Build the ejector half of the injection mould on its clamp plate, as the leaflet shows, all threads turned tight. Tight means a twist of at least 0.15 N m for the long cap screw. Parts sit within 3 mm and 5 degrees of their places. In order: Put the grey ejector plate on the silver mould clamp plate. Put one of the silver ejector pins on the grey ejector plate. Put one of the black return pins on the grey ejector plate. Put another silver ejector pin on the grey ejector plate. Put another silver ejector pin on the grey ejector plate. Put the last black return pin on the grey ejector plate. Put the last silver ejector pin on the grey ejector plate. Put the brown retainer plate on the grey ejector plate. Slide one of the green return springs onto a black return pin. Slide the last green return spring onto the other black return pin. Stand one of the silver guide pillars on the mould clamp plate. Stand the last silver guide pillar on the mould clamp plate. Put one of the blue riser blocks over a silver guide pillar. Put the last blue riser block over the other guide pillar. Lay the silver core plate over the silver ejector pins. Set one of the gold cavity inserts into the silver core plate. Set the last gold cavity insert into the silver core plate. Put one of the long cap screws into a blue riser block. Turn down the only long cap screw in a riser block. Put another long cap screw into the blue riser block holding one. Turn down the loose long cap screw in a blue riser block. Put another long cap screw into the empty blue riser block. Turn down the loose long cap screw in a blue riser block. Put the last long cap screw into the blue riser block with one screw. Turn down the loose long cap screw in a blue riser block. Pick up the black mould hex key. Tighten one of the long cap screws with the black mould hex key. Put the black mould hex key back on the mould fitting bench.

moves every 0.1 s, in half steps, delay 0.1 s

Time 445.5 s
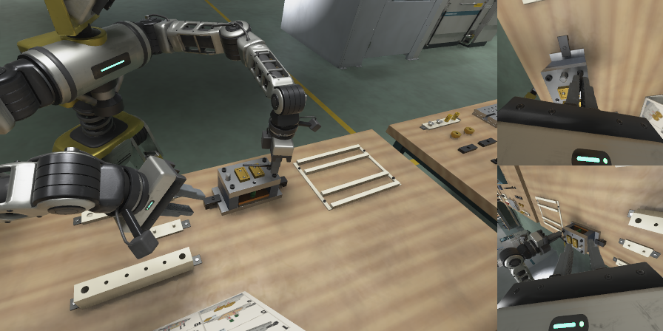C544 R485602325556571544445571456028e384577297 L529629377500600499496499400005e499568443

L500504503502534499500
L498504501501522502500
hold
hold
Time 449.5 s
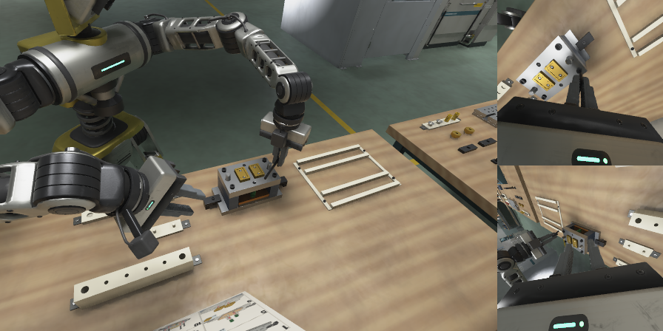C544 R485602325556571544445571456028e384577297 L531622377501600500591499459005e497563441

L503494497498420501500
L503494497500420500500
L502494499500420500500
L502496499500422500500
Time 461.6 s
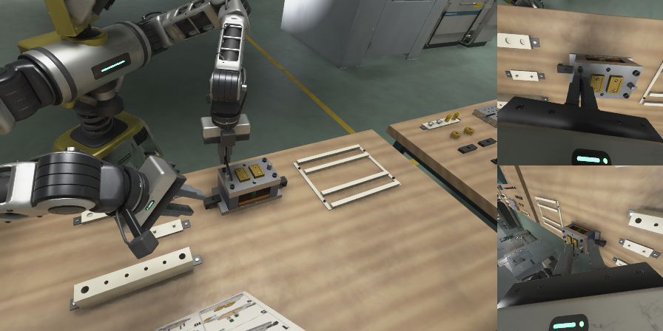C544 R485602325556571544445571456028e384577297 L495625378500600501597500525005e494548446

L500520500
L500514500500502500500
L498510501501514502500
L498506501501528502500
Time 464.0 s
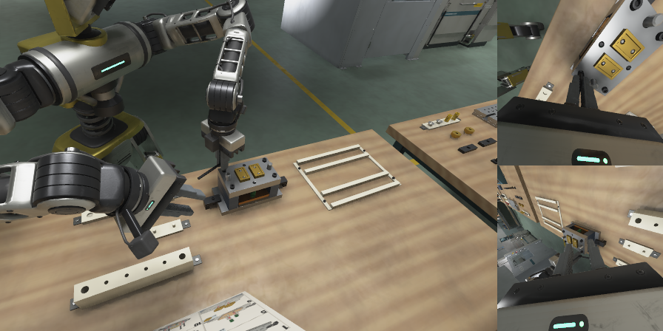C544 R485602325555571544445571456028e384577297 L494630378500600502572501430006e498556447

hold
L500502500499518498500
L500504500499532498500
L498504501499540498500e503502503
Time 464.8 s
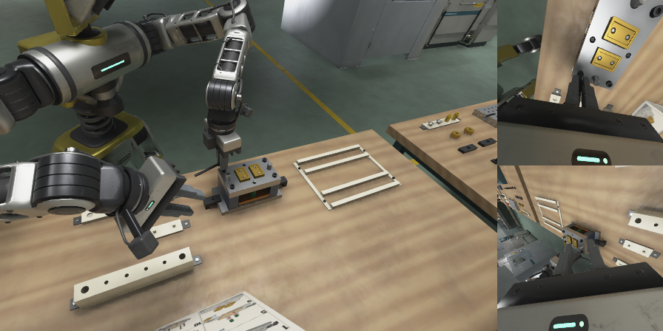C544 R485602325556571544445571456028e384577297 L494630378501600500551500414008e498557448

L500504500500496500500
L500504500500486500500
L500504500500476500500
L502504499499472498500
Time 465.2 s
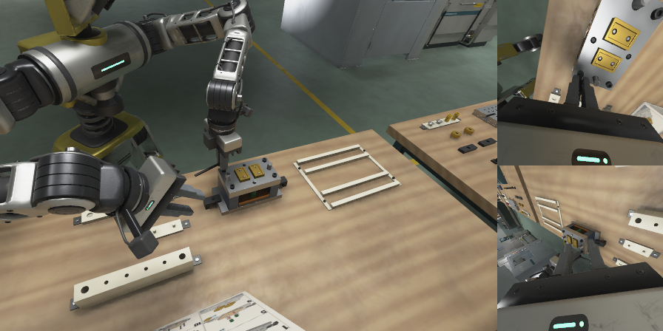C544 R485602325555571544445571456028e384577297 L494630379501600501557500418006e498557448

L502504499499476498500e496492495
L502504499500482500500
L502502499500490500500
L502498499500494500500
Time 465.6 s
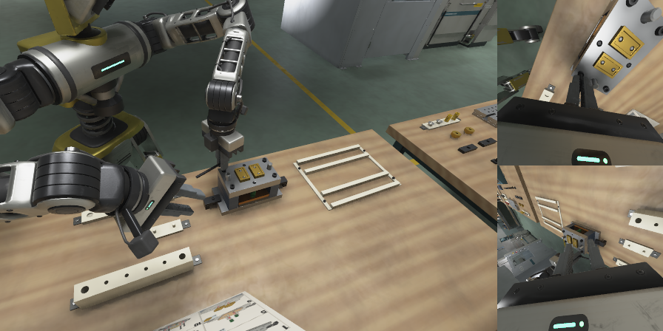C544 R485602325556571544445571456028e384577297 L494630378501600501569500428006e498556447

L500488497500494500500
L502476496500490500500
L507474489499480498500
L509480485500466500500
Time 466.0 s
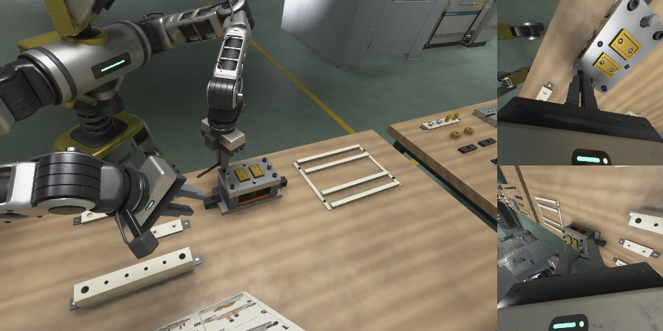C544 R485602325555571544445571456028e384577297 L494628378501600501572500431005e497555447

L511484478500450500500
L513486471500436500500e484490471
L517486468500428500500e481490467
L519486466500424500500e481494467
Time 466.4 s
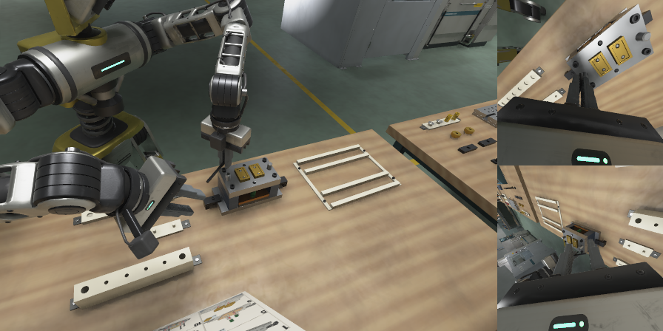C544 R485602325555571543445570456028e384577297 L497624373500600501594500466005e494552441

L517486468500424500500e482498468
L516488469499428498500e483500467
L514494473499440498500e486504473
L512500477500452500500e488508476
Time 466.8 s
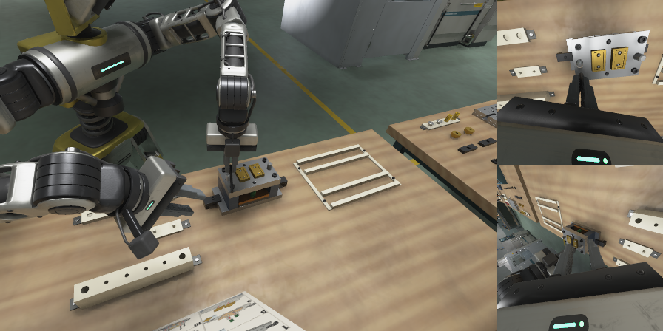C544 R485602325556571543445571456028e384577297 L500621366500600501598500519005e490553435

L509506485498466501500e493506482
L505510491500478500500
L502508496
hold
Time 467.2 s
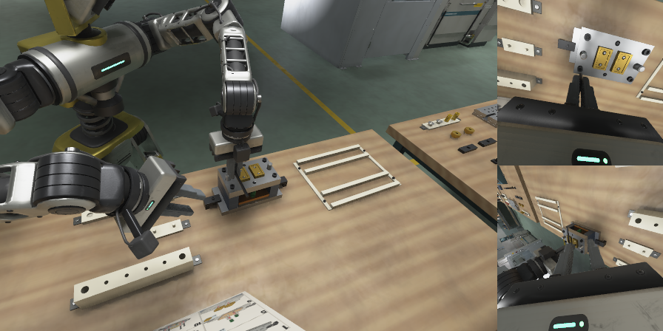C544 R485602325556571543445571456028e384577297 L502622363499600502591500541005e489554432

hold
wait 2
L500512500
L501522502
L500528503
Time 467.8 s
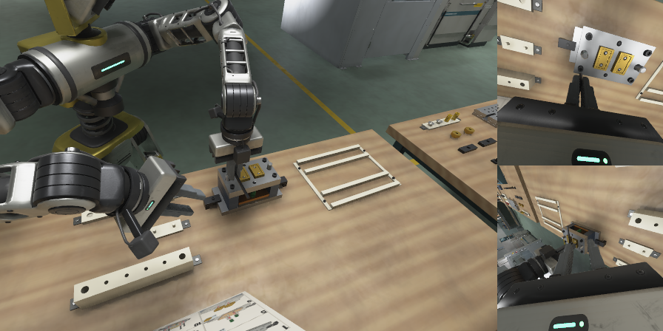C544 R485602325556571544445571456028e384577297 L502624363499600502591500541005e490555432

L500526500
L500520500500498500500
L500514500500500500500
L500508500500514500500
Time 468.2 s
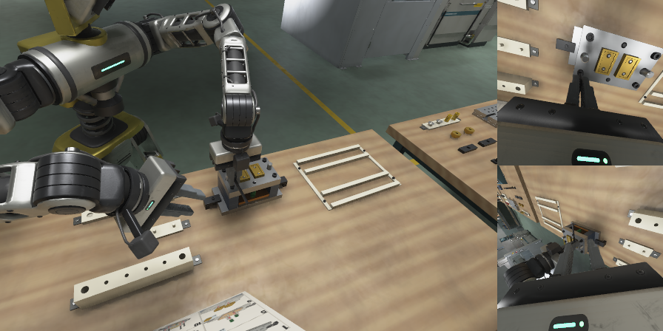C544 R485602325555571544445571456028e384577297 L502629363499600502591500541005e490557431

L500506500500528500500
L500506500500536500500
L498506501500536500500
L497506500500536500500e500500500
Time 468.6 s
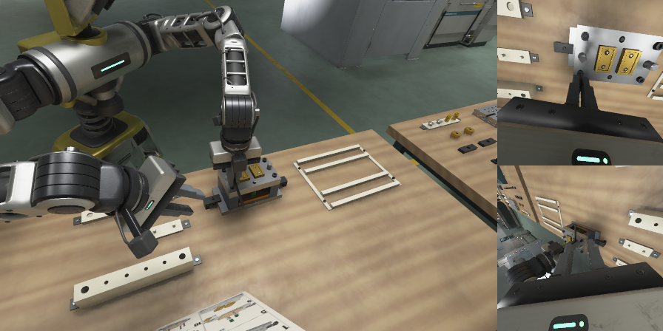C544 R485602325556571544445571456028e384577297 L502629363500600501597500523005e491558432

L497506500500536500500
L497506500500538500500
L498506501501536502500
L498506501501522502500
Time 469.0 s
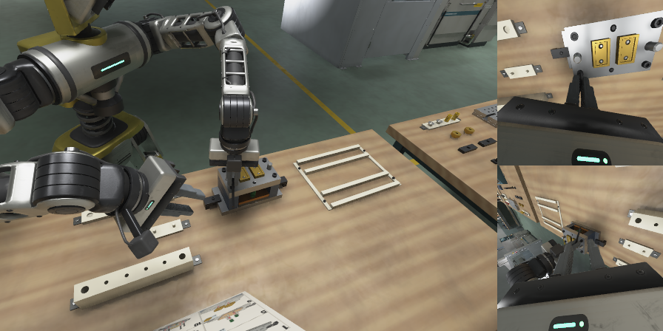C544 R485602325556571544445571456028e384577297 L501629363501600501600499500005e491558432

hold
L500506500500502500500
hold
L500506500500504500500
L498506501500516500500
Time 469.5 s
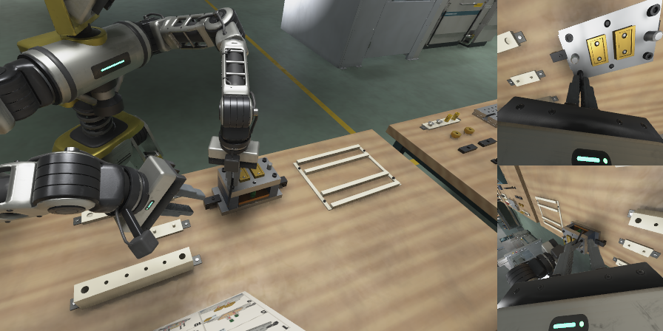C544 R485602325556571544445571456028e384577297 L501629363500600501600500491005e491559432

L497504500500528500500
L497504500500534500500
L497504500500536500500e501502502
L498504501501536502500
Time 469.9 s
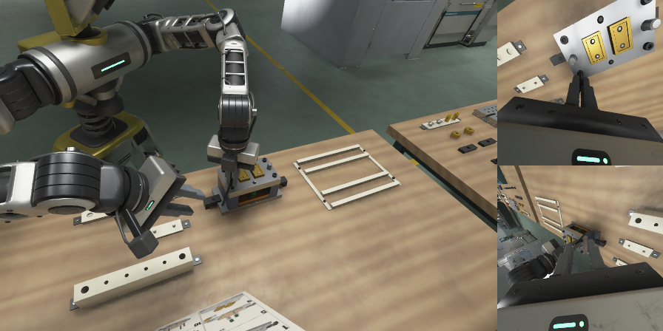C544 R485602325556571544445571456028e384577297 L501629363501600501596499471005e492560432

L500504500501536502500
L498504501500536500500
L498504501500534500500
L498504501500522500500
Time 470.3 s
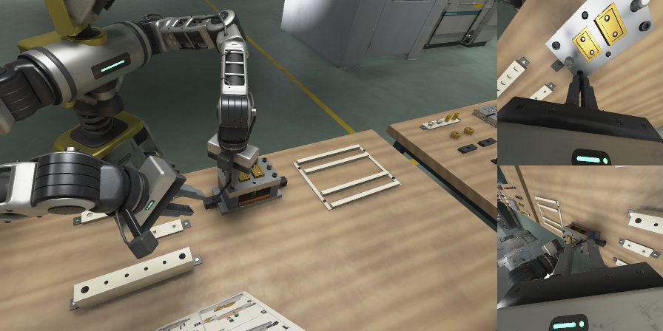C544 R485602325556571544445571456028e384577297 L501629363501600501585499448005e492561433

hold
hold
L498504501501516502500e499498498
L498504501501530502500
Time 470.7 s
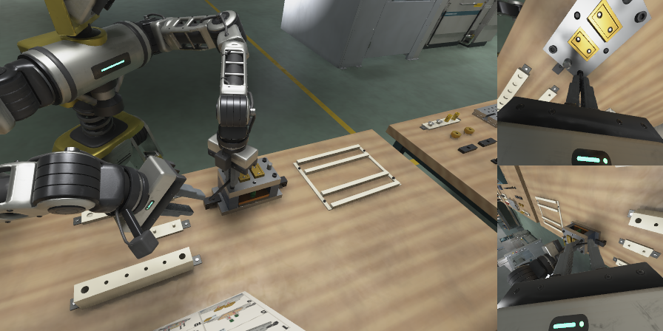C544 R485602325556571544445571456028e384577297 L501629363501600501581499442005e492560433

L498504501500536500500
L498504501500538500500
L497504503500538500500
L497504503501536502500
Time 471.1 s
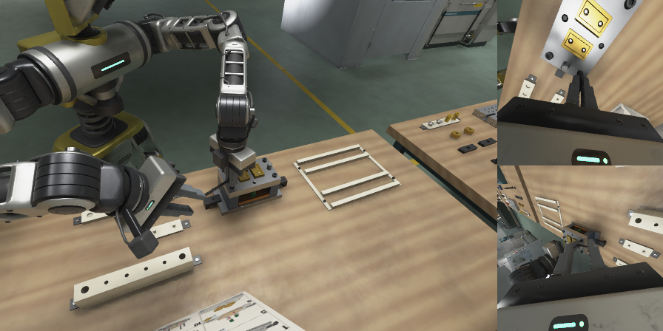C544 R485602325556571544445571456028e384577297 L500629363502600501563500423005e493561434

L497504503501536502500e501502502
L498504501500534500500
L500504500500522500500
L500504500
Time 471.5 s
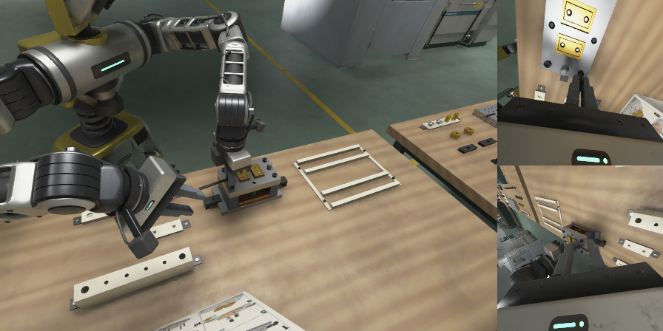C544 R485602325556571544445571456028e384577297 L500629364502600501543500410005e493561434

hold
hold
L501504502500516500500
L500504503500530500500
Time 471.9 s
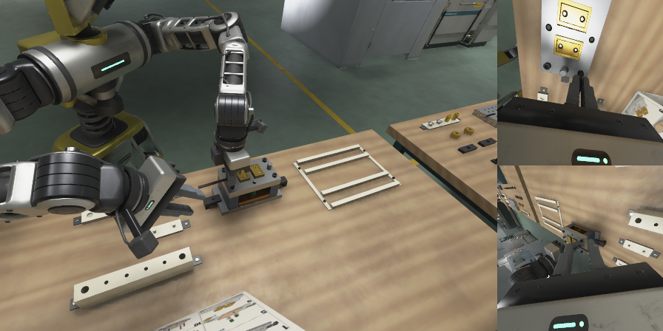C544 R485602325556571544445571456028e384577297 L500629364502600501541500409005e493561434

L500504503500536500500
L498504501501536502500
L498504501501536502500e500502500
L500504500500536500500
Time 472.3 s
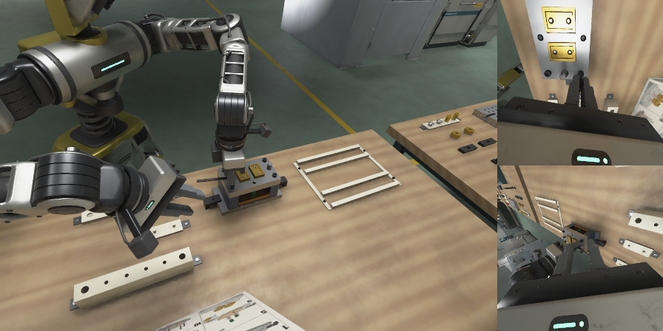C544 R485602325556571544445571456028e384577297 L500629364502600500516500401005e494563435

L498504501500536500500
L500504503501534502500
L500504503501522502500
hold
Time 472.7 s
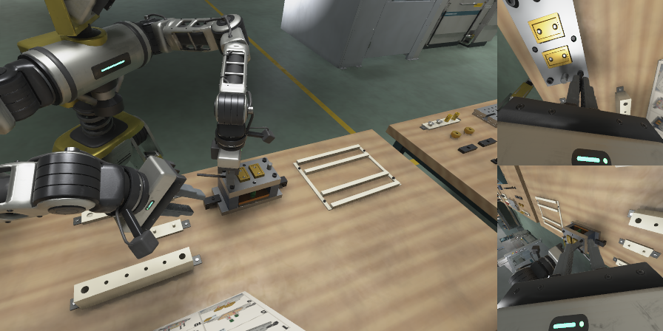C544 R485602325556571544445571456028e384577297 L500629364502600500491500400005e495563435

L500504500500502500500
hold
L500504500500504500500
L498504501500516500500
L498504501500528500500
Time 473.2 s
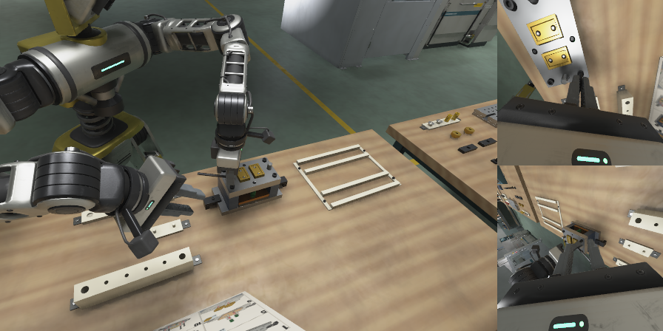C544 R485602325556571544445571456028e384577297 L500629364502600500490500401005e495563436

L500504500500534503500
L503504500501536502500e500502500
L503500500500536500500
L504498502499536498500
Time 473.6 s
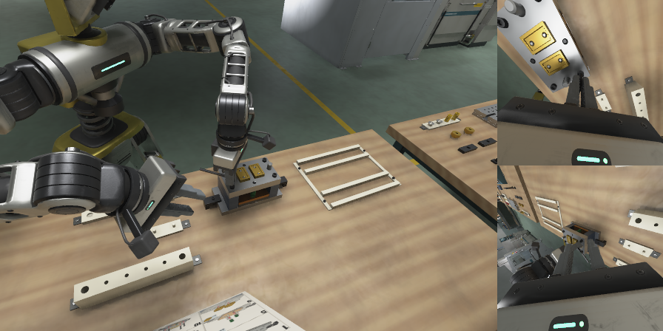C544 R485602325555571544445571456028e384577297 L500630365501600500467500405005e495564436

L503498503499536498500
L501498502499534498500
L501498502500524500500
hold
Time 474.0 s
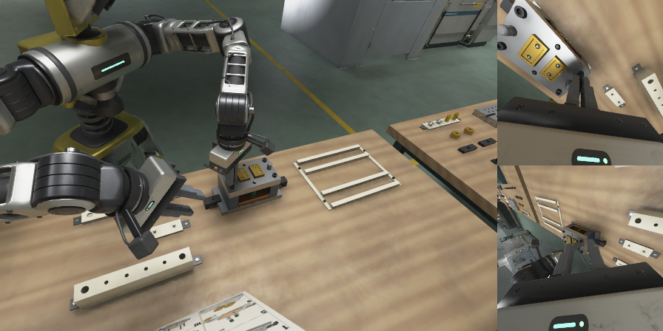C544 R485602325555571544445571456028e384577297 L500630365501600499446500416006e496565437

hold
hold
L501502502499516498500
L501504502499532498500
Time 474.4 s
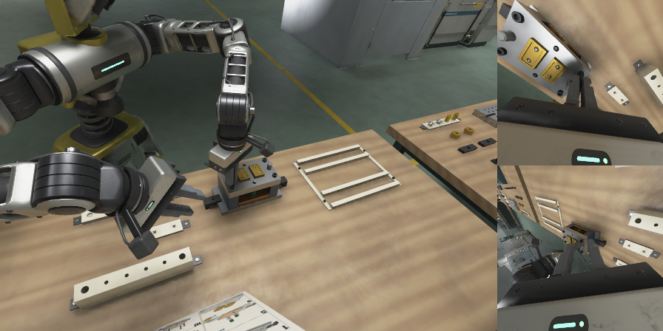C544 R485602325556571544445571456028e384577297 L500630365501600500443500418006e496565437

L501504502499538498500e503500503
L501504502498538501500
L501504502498526501500
hold
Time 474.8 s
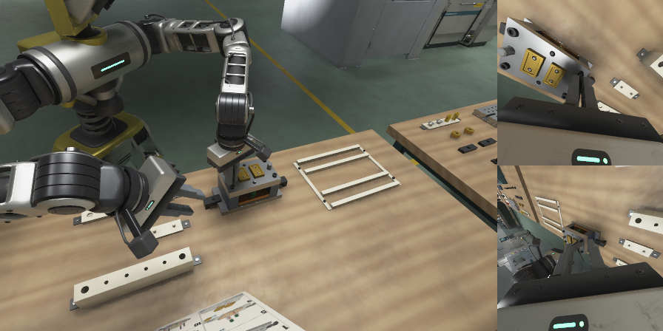C544 R485602325556571544445571456028e384577297 L500630365501600499426500432007e496565437

hold
L501504502500496500500
L501504502500488500500
L501504502498478501500
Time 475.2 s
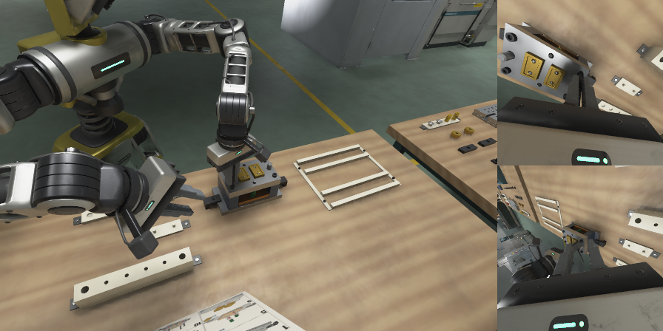C544 R485602325556571544445571456028e384577297 L500630365501600499426501432007e496566437

L500504500498474501500
L498504501500478500500
L500504500500482500500
hold
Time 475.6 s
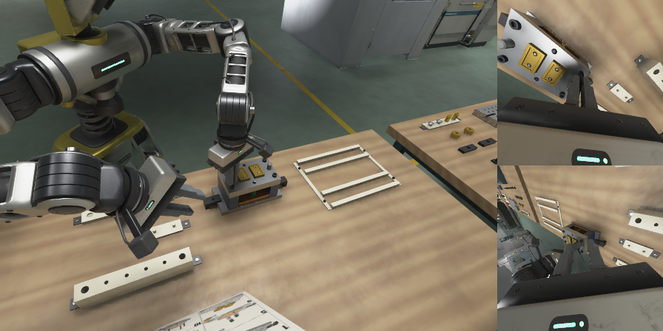C544 R485602325555571544445571456028e384577297 L500630365502600499438500421006e496566437

L500500500
L501486502500494500500e497486500
L503472503500488500500e497480503
L508470509500476500500e498476507
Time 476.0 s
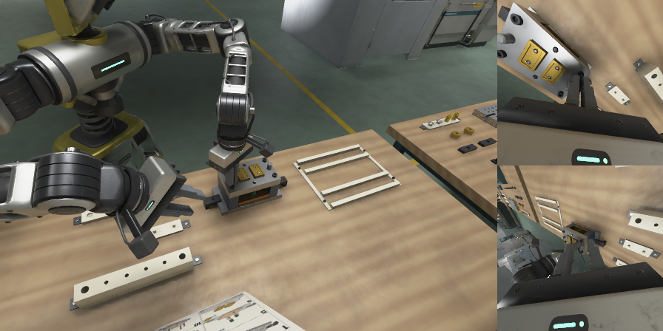C544 R485602325555571544445571456028e384577297 L500629365501600499442500419005e496565437

L511476514500462500500e500480510
L517484517500446500500
L521490522500434500500
L523492525500424500500
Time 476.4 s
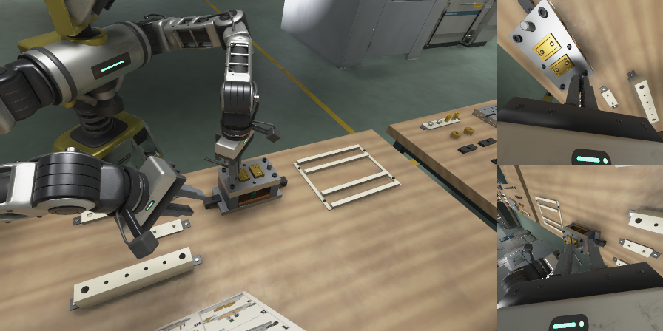C544 R485602325555571544445571456028e384577297 L503624368502600499465500406005e496561439

L524494527501418502500e504486520
L526494528501416502500e502484519
R500500500 L527492527500416500500e502484519
L524494527500416500500e502486519
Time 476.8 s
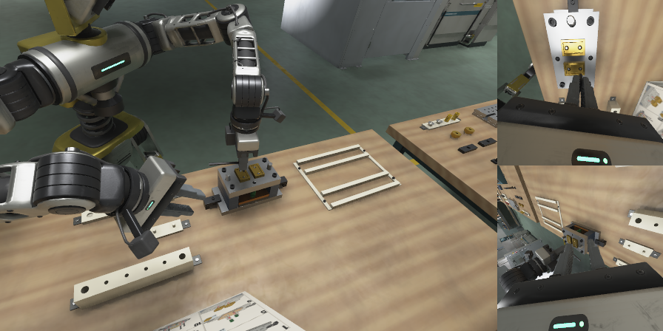C544 R485602325555571544445571456028e384577297 L509622374501600500531500405005e497557445

L524494527500414500500e502486519
L524492527500414500500e502488519
L526494528500416500500e502488519
L526494528500416500500e501486517
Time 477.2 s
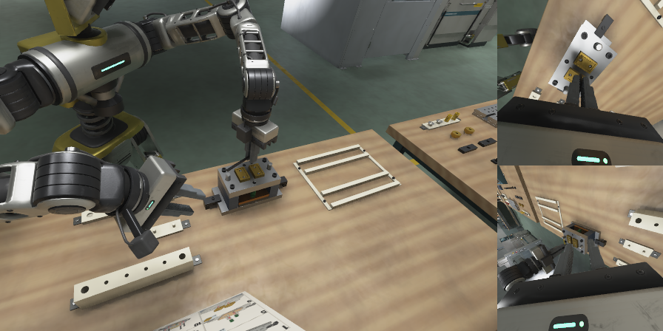C544 R485602325556571544445571456028e384577297 L513621379501600501576500435005e498555448

L526494525500416500500
L526494525500416500500
L524494527500416500500
L524494527500418500500e499486514
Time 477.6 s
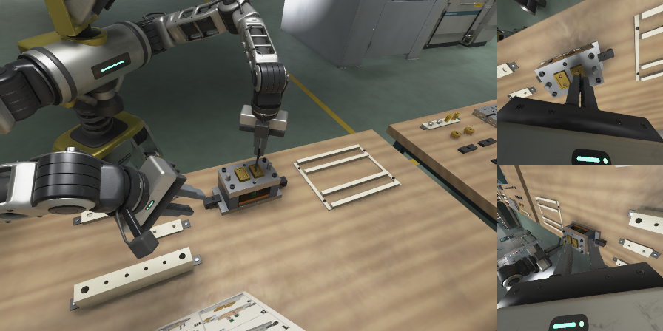C544 R485602325556571544445571456028e384577297 L519620384500600501600500491005e498553452

L523496525500424500500e497486513
L519500520500436500500e499492508
L515508516500450500500e501498507
L510516510500468500500
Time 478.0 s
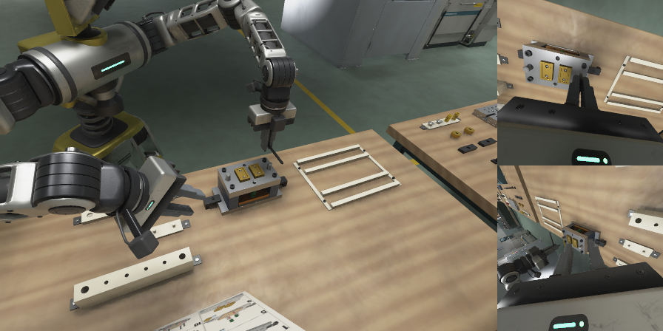C544 R485602325555571544445571456028e384577298 L524620390499600501587500549005e498551455

L505520506500482500500
L500514503500492500500
L500504500
hold
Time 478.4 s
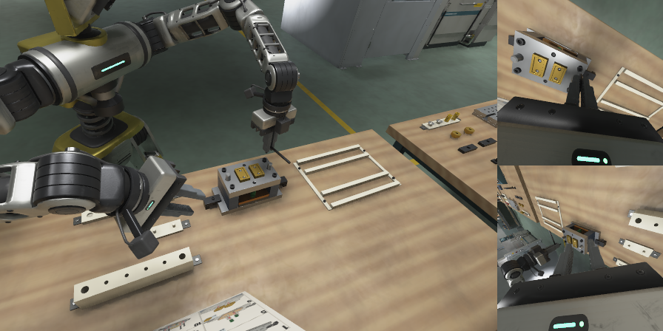C544 R485602325555571544445571456028e384577297 L525623391499600501581500559005e499552455

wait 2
L500510500
L498520501501500502500
L498528501
L500526500
